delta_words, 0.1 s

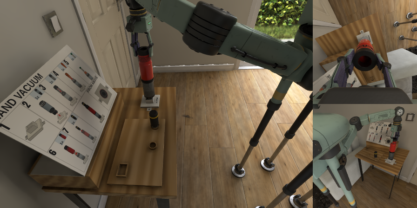R -81 322 705, 0 100 0, 91 0 -42, 56. Base. Camera 618, -5 67 74, 100 8 0

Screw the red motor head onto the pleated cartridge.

R down 3 ccw 4 close 6
